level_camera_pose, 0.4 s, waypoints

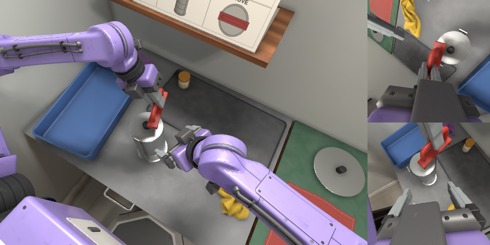R -1 533 209, -40 79 47, 76 0 65, 94. L -53 517 323, 40 91 -8, -89 41 20, 11. Base. Camera 798, 4 89 45, 100 -4 0
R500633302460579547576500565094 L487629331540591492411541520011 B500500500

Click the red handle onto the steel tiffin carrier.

L479631323537591482418541540001
